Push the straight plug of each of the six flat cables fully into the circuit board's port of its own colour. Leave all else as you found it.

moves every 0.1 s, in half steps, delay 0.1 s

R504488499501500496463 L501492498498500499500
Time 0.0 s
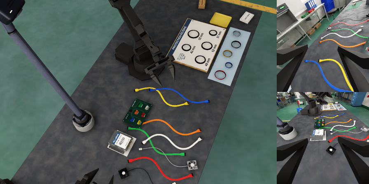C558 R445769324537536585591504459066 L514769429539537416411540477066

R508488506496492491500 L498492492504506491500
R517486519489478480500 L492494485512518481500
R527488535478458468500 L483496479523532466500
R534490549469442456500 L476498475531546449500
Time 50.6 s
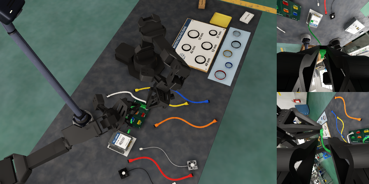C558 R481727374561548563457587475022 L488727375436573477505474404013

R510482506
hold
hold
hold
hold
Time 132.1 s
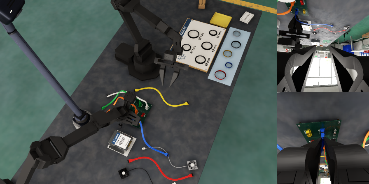C558 R467800399520590538413499549003 L510751413473555421595503469029

hold
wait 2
R485556487488500511500
R484568485485500514500
R482578484481500515500
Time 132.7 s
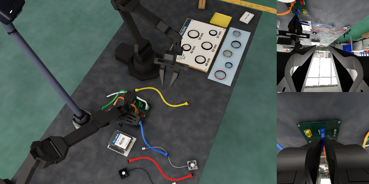C558 R467800399520591536413500549004 L510751413473555421595503470029

R479580482481500517500
R479584480481498517500
R477586481481500517500
R477586481481500517500
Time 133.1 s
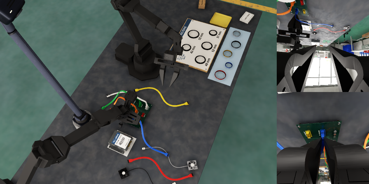C558 R467800399519592534413500549004 L510751413473555421595503470029

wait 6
R484556485490500511500
R489530490495500505500
R494512493497500503500
R498496499500500498500
R500490498
R500486500501500498500
hold
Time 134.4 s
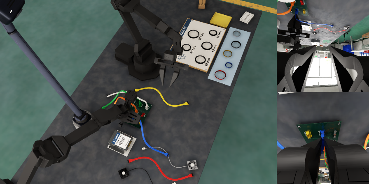C558 R467800399518593533413500549004 L510751413473555421595503470029

hold
R500486500501500498516 L491500506505486503500
L479512515513472509500
L465528527520456516500
L458538532525448517500
L458544532526448516500
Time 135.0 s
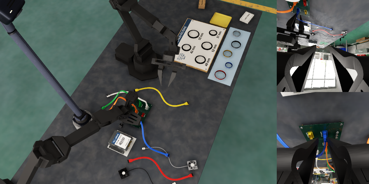C558 R467801398518593532413500549020 L506754415482560422598513487029

R499474506 L462542532524452515500
R500452502505500495500 L465538527522456513500
R500426498507500494500 L469534524521460511500
R496402493 L470530521519462510500
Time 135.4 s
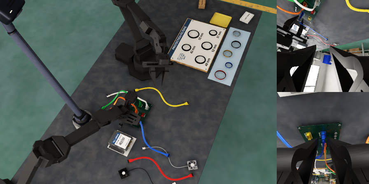C558 R467802398518593532413500549020 L500761420496570429595526519029

R495378489 L473528523518466508500
R497366486508500490500 L473528525518466508500
R496362484 L473530525519464510500
R494356483 L470538528523462511500
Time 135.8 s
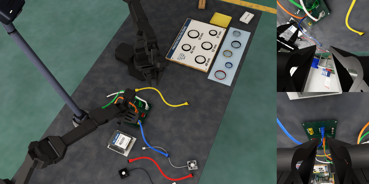C558 R465791396518593533413500548020 L495767424504578438585530544029

R493350481 L466546529528460512500
R496354484 L462552532530454515500
R497366486 L457552535533448519500
R497390488 L450554541536438522500
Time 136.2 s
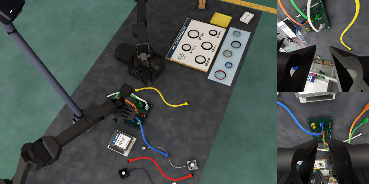C558 R463777394518593533412500548020 L488775429509587452566531569029

R498406492 L443556544539432526500
L434564551544424529500
L430570554546422530500
L435562548542430529500
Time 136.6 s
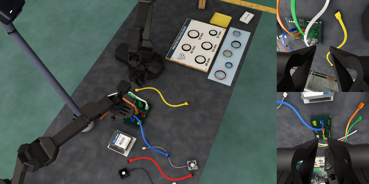C558 R462771393518593533412500548020 L479785437509597478526519595029

L446550540535444525500
L460536530525460517500
L473524523517472512500
hold
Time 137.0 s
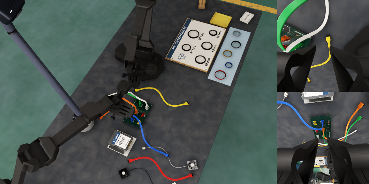C558 R462770393518593533412500548020 L471794443500600498494502600029

L491506506
L496502501500496502500
hold
hold
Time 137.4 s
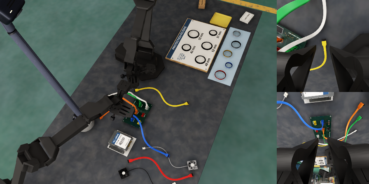C558 R462770393518593533412500548020 L470795444498600501489499599029

L497516503500490500500
L495532505500480498500
L494550508500472498500
L493558506500472498500
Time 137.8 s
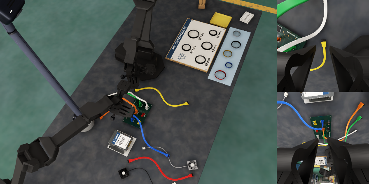C558 R462770393518593533412500548020 L469797445498600501484498599029

L495556505500478500500
L499546502498488500500
L499530502
L499518502
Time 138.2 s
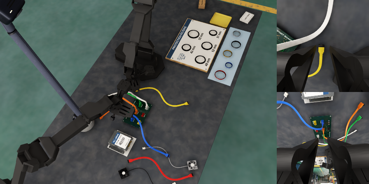C558 R462770393518593533412500548020 L469805446499600501470499596029

L498510500
hold
hold
hold
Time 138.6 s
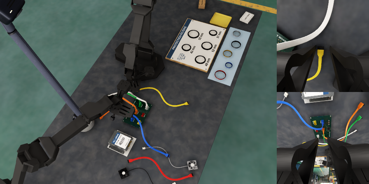C558 R462770393518593533412500548020 L469808446498600500470499595029

L500500500
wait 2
L502500491498502500500
L505500485498502500494
L506500484
L503498485496500501500
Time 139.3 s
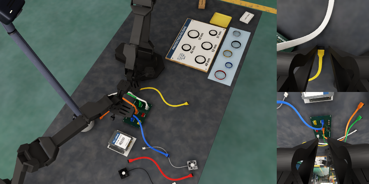C558 R462770393518593533412500548020 L469808446499600501471499596023

L501496485
L501496485496500501477
hold
hold
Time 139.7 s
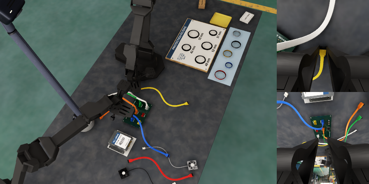C558 R462770393518593533412500548020 L469808445498600501472499596014

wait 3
L499478488495500503500
L502460489493500506500
L506442490491498513500
L511436493491498521500
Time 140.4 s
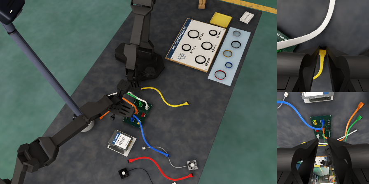C558 R462770393518593533412500548020 L470806445497600500472499596013

L516442500491498531500
L520450506491496541500
L522456505489496548500
L519458504487494550500
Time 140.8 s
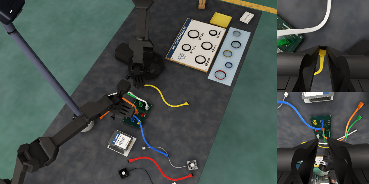C558 R462770393518593533412500548020 L473797446480598496474498597013

L518458496484494547500
L514460490483494541500
L510468489487494532500
L507476488491496523500
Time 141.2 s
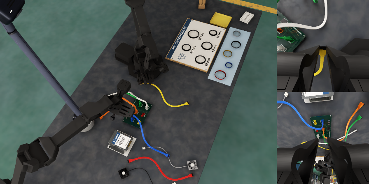C558 R462770393518593533412500548020 L476792446457590489473499596013

L504484491495496515500
L502488491496498507500
L502490491
hold
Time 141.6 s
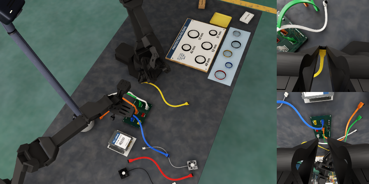C558 R462770393518593533412500548020 L477790446450586487472499596013

hold
L518472481488510493500
R503448497508502492503 L538446470480520484500
R509440494518512500500 L564416456469534474500
R515432486533524509500 L580394448464542468500
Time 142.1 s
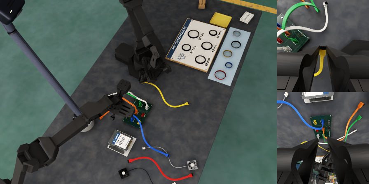C558 R463770393518593533412500548023 L479787444453587485478505598013

R525414476550540519500 L586382445463548464500
R537398465564550528500 L587378444464550461500
R542386461573558532500 L586378445465552463500
R544382459578560535500 L584380445466552463500
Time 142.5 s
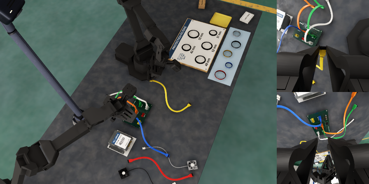C558 R466764390514585551427474563023 L492769436465591479509526596013

R542380461578560535500 L574384441467556465500
R541378464578560535500 L561390436471560466500
R541378464576560535500 L538404427476568469500
R540378460576560535500 L517418416481576472500
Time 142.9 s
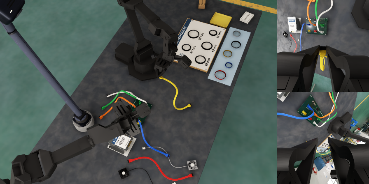C558 R473753384517566573456439566023 L503754428474593473540536584013

R539380458576560533500 L496432406486584475500
R541382457576560533500 L483442401488588476500
R543386463573558532500 L472448398491590478500
R543398473567552529500 L465452397493588479500
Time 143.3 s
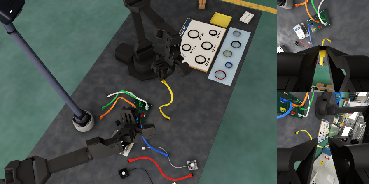C558 R481741378532540586494410544023 L504744414476594477578533553013

R545426498551540523500 L466458409495578481500
R546454522534528514500 L472466424496564484500
R540474540520514508500 L479472445495546489500
R532488550511506502500 L487478462496530491500
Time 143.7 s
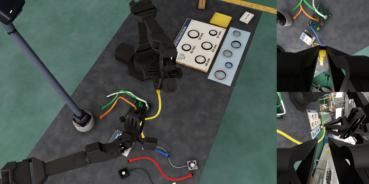C558 R489733375549522584519403515023 L499738399477596486596525512013

R522488542 L493482477
R515482527
R510480514
L500488498496502499500
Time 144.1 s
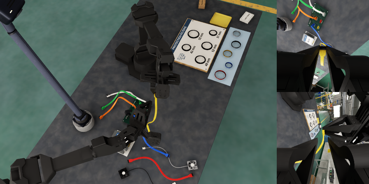C558 R493735382550521584522403511023 L497737395478597489598522499013

hold
hold
hold
hold
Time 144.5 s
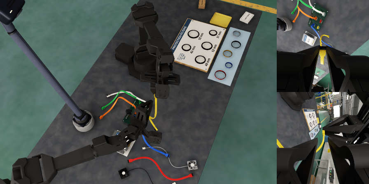C558 R494736383550521584522403511023 L497737395478597489598522499013

hold
hold
hold
hold
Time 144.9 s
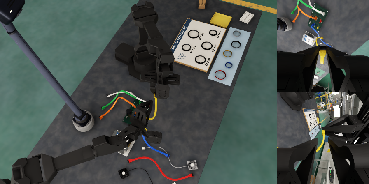C558 R494735383550521584522403511023 L497737395478597489598522499013

hold
hold
hold
hold
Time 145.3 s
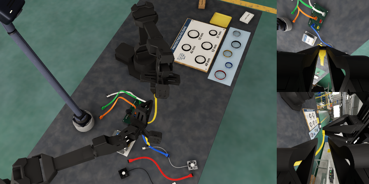C558 R494735383550521584522403511023 L497737395478597489598522499013

hold
hold
hold
hold
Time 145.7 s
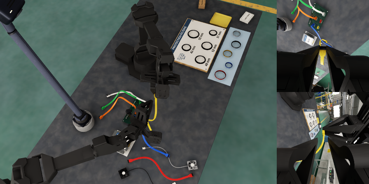C558 R494735383550521584522403511023 L497737395478597489598522499013

hold
hold
hold
hold
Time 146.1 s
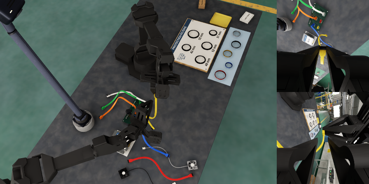C558 R494735383550521584522403511023 L497737395478597489598522499013

R508478515504500493500
R515480527506500490500
R519480535507500488500
R517478535507500488500
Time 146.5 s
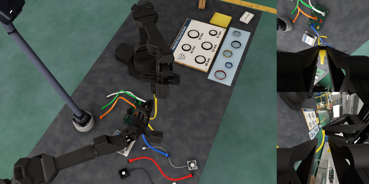C558 R496736385551519584521403510023 L497737395478597489598522499013

R515476527508500490500
R510474518
hold
hold
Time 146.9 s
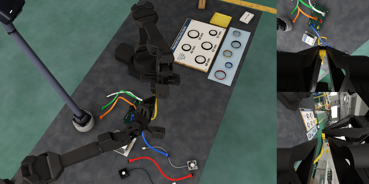C558 R498737389551516585518402508023 L497737395478597489598522499013

R502472501
hold
R500472502
hold
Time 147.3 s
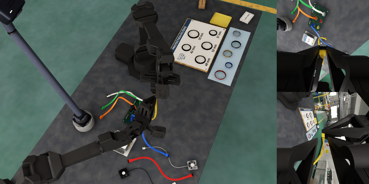C558 R498737389551516585518402508023 L497737395478597489598522499013

hold
hold
hold
hold
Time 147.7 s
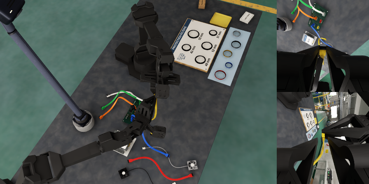C558 R498737389551516585518402508023 L497737395478597489598522499013

hold
hold
hold
hold
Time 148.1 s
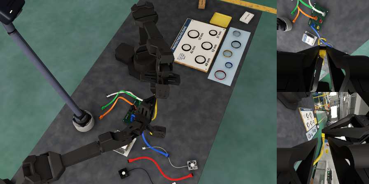C558 R498737389551516585518402508023 L497737395478597489598522499013

hold
hold
hold
R499472506503500495500
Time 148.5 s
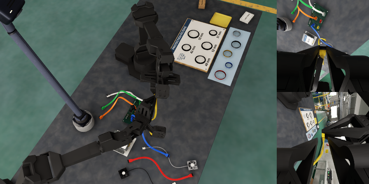C558 R498737389551516585518402508023 L497737395478597489598522499013

R501474512501500496500
R501474514
R501474514501500494495
R500474510
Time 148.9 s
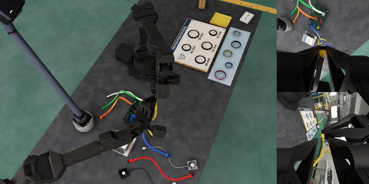C558 R499737391551516585518402508023 L497737395478597489598522499013

R501474506
hold
R500474502503500495483
hold
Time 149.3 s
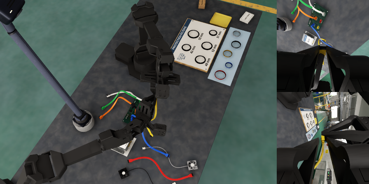C558 R499737391551516585518402509013 L497737395478597489598522499013

hold
hold
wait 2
L498488499496502499516
hold
